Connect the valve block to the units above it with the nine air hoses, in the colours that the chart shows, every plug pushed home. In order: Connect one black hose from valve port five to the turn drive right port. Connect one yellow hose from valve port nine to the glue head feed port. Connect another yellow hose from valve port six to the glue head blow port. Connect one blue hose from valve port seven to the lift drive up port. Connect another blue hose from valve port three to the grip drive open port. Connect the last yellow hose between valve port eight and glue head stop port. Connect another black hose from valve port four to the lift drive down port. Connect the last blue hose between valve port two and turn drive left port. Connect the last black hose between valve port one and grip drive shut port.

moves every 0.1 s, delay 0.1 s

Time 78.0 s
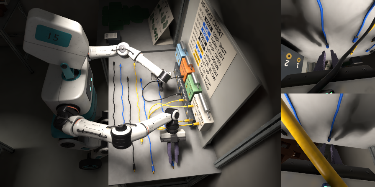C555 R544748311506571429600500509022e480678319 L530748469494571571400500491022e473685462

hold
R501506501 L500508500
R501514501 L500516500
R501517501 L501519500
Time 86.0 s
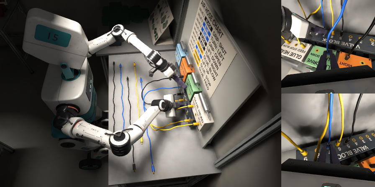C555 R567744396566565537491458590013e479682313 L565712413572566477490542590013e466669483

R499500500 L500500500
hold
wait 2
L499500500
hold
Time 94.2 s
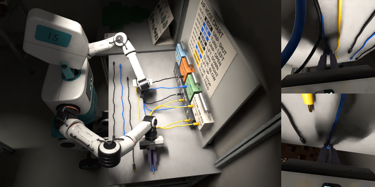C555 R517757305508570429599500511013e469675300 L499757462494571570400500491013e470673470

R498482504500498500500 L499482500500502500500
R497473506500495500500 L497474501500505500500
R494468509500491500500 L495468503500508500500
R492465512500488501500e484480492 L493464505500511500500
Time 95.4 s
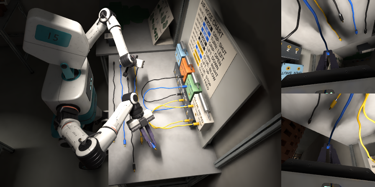C555 R516719326544571444581496559013e456658296 L499720472530571564408505539013e450648492

R526476543504489496500 L525477517498510496500e483499524
R526478545504488496500 L525479516498510495500
R524480547504487496500 L524481515498510495500
R523482548504487496500 L523483514498510495500
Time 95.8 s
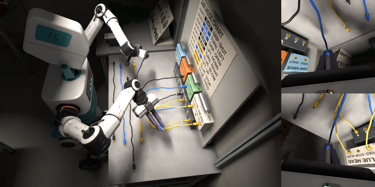C555 R527709346556571457569489571013e460653305 L510710479544570556415512552013e442647503

R522484549504488496500 L522486513497510495500
R521487551504488496500e509494524 L522488512497510495500
R520491553505487496500e509496523 L521491512497511496500
R518494554505487497500 L520494511496511496500
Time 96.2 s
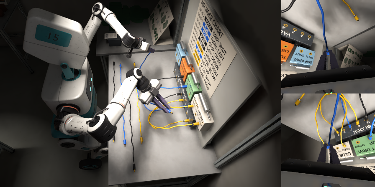C555 R536702368566569472554481582013e464650316 L520704485557569545426520564013e436651512

R517497554505487497500 L519497510496511496500
R515498555505487497500 L518498509496511496500
R513499555506487497500 L516499507496510496500
R511500556506487497500 L515500507496510496500
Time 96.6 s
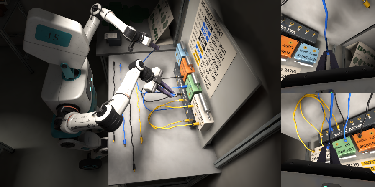C555 R543701392572568491537473589013e469651326 L528703489567568530438527574013e430657521

R510500556505487498500 L514500507495511497500
R508500557505487498500 L513500506495511497500
R506500557506487498500e506507524 L511501505495511497500
R504502554506487499500 L510501504495511498500
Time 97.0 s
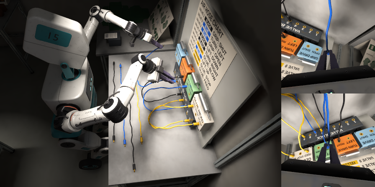C555 R547701418574566510519465592013e473655338 L534703492574566514452535581013e426664528

R503508548505488499500 L510501502496511498500
R503516540504488499500 L511502497497511498500e496507505
R504529528503488499500 L512504492498512499500e501505502
R504540517502489500500 L512506488498512499500e505505500
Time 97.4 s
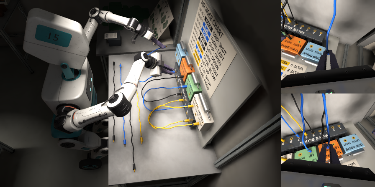C555 R548706438571564528501459591013e476660347 L539704492576564498468541585013e423669531

R504547510501492500500 L513509485499511500500
R504549507501494500500 L512510484500511500500
R503549507 L511510485500510500500
R504546507500498500500 L511511487500508500500
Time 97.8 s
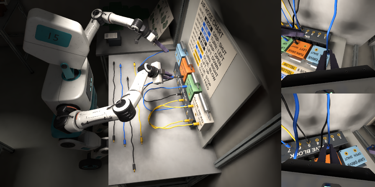C555 R550727442568564537491458590013e481670347 L544708486575564484483542589013e426671530

R504539507 L510509490500505500500
R505531505 L508507492500503500500
R505520503 L505504495
R504512501 L503503497500501500500
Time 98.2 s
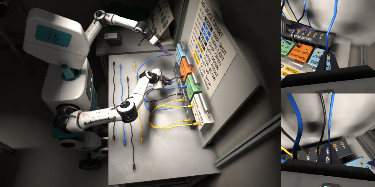C555 R552742445567564537490458590013e484680350 L548711482573565479489542590013e431673529

hold
hold
R500500501
hold
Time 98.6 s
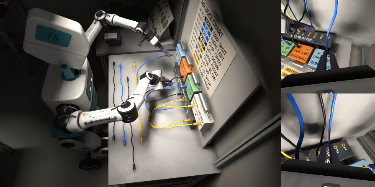C555 R552744445567564537490458590013e484682351 L549712481573564478490542590013e432673528

R500500500
hold
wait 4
R506500500 L507500500
R512500501500501501500 L513500501499501500500
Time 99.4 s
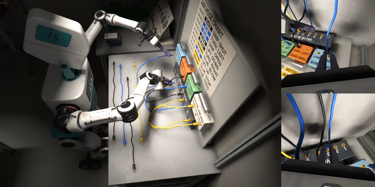C555 R553744445567564537490458590013e484682351 L549712481573564478490542590013e432673528

R513501501 L513500501
R511500501 L510500501
R509499500 L509499500
R509499501 L509500500
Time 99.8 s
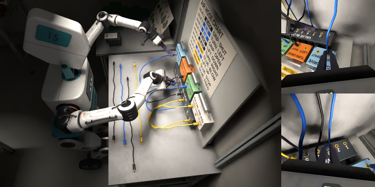C555 R558744446567565537491458590013e484683353 L554712482573564477491543590013e435673526

R510500500 L509500502
R513499500 L512499502
R515498500 L515498502
R517497500 L515497503
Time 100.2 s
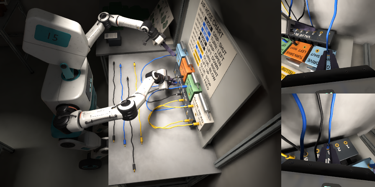C555 R560744446566565537492458590013e484684355 L556712482572565477491543590013e438673524

R520497500 L518497503
R520497500 L520496504
R519496499 L518496504
R518496499 L517496504
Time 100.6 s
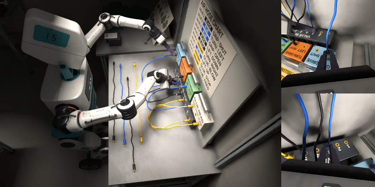C555 R561744446565567536492459591013e484685357 L558712482570567476490542590013e441674522

R512498499 L511498503e497496501
R506499499 L506499501
R502500499 L502500501
R500500499 L500500500
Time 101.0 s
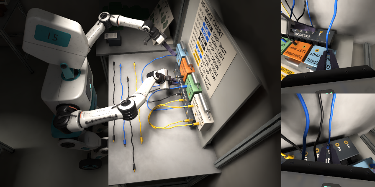C555 R561744446566566537491458590013e484685356 L558712482571566477491542590013e439672523

R500500499 L500500500
hold
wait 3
L498500500
hold
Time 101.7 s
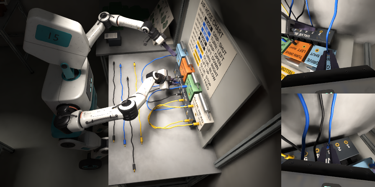C555 R561744446567565537491458590013e484684355 L558712482573564477491543590013e438673524

hold
R501500499500501500512 L500500500500500501512
R503500499 L502500500
hold
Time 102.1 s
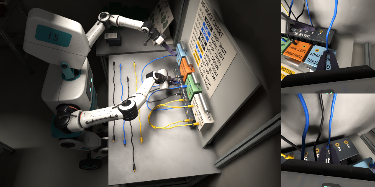C555 R561744446567565537491458590013e484684355 L558712482573564477491543590013e438673524

R503500500 L502500501
hold
hold
R500500500
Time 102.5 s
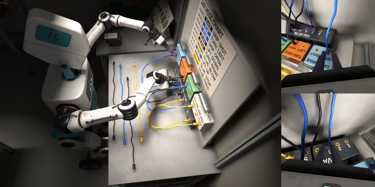C555 R562744446567565536492458590025e484685356 L558712482573565477491543590025e439673524

hold
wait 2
R497497499 L496497500
R492493497 L491494502
R486485494 L485490505500499499500
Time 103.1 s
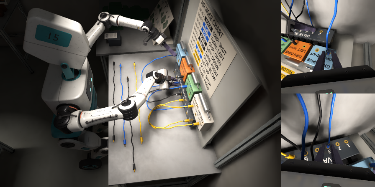C555 R561744446567565536492458590025e484684355 L558711482573565477491543590025e438673524

R482478492 L480487506500498500500
R481467492e495474485 L476487507500496500500
R481459493e492469487 L475489509500494500500
R484452494500502500500e491471491 L477492511500492500500
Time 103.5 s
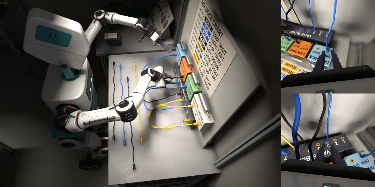C555 R554732442568564536492458590025e483676349 L548706485574564481487543590025e431671528

R488450495500505501500e490473497 L481495513500490501500
R492451493499507501500 L484497515501488501500
R494455490499509500500 L486498518501487501500
R496464481498512500500 L488498518502487501500
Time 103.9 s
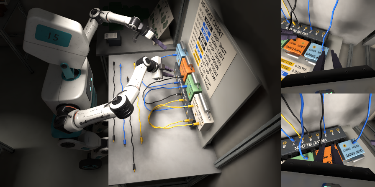C555 R549710439570565530499458591025e479664347 L540703491576564493472542586025e423670531

R498475471497514500500 L491498518503486501500
R500487460496516501500 L492500518504485502500
R500495452495518501500 L493500517504484503500e505486492
R499498450495518501500 L492500516504484503500e506484490
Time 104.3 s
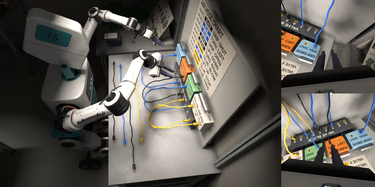C555 R548701427574566514517462591025e475656346 L536703499575565510456538581025e422668531

R497500449495518502500 L489499516505484503500
R494501449494518503500 L486500515505484504500
R490501450494518503497 L484501514504483504497
R486501451495519503500 L482501512504483504500
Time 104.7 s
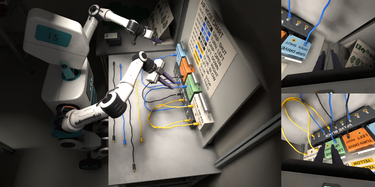C555 R546701402572568486544470585025e472652342 L530703506565568534433530568025e425662527

R483501452495519503500 L480502510504484504500
R480503454495518504500e493492493 L478505509503484505500
R478506456496518504500 L476508507503484505500
R475510457496519504500 L474513504503484505500
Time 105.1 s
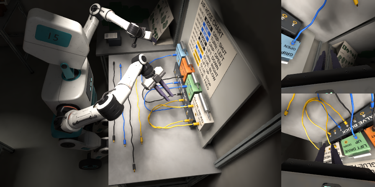C555 R538702381562569463567478571022e470649338 L521704511550569552416522550022e428658523

R472515459496519505500 L472518502503484505500
R470518462496518505500e497497495 L471524500502484506500
R468521465497518505500e494494497 L470530498502484506500
R466525468497518505500e498499496 L469535495502484506500e517501488
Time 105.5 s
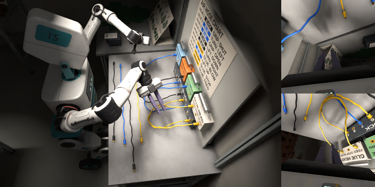C555 R526709364545570444585486551022e468648334 L508713511530570565405514529022e433656519

R465528470498518506500e504506493 L469538493501484506500e519503488
R464531473498518506500e506509493 L469540491500484505500
R465532477498517505500 L469542489500485505500
R469533482499515505500 L473539489500487505500
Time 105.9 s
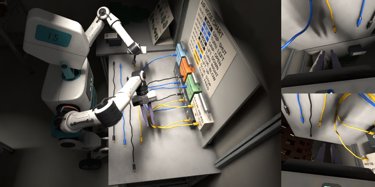C555 R511721351522570433596494526022e469649331 L495730507508570571400506506022e441658514

R474533486500512504500 L478534489500489504500
R482535491500508503500 L485527492499492503500
R490536495500505502500 L491521496499496502500
R496534498 L496515498
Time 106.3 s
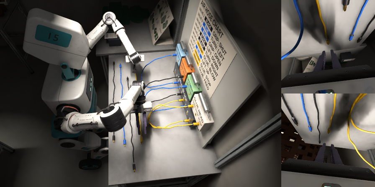C555 R502734346509571430599499512022e472656329 L487743504495570571400501492022e449664510

R499529500 L499510499
R500520500 L500506500
R500513501 L501504500
hold
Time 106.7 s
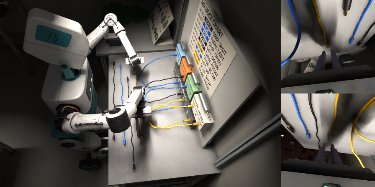C555 R500747345507571429600500510022e477662330 L486748503494571571400500491022e451667510

hold
R501500500
Re499497502
hold
hold
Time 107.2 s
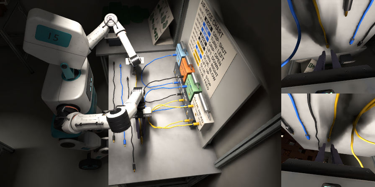C555 R501748345507571430600500510022e477662331 L486748503494571570400500491022e451667510

hold
hold
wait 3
R500508500 L500508500
R500516501 L500515500
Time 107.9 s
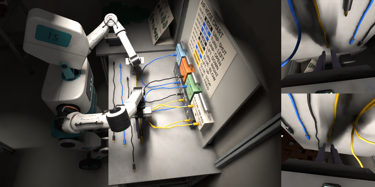C555 R501749345507571430600500510022e477662331 L486749503494571570400500491022e451667510

R500518501 L501518501
R500516501 L500516500
R499512500 L500512500
R500508500 L500508500
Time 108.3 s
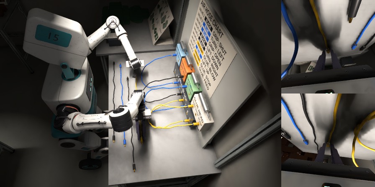C555 R500756345507571430600500510022e479666333 L486756503494571571400500491022e453671509

R500505500 L500505500
Le501498498
hold
R500501500500500500478 L500501500500500500478
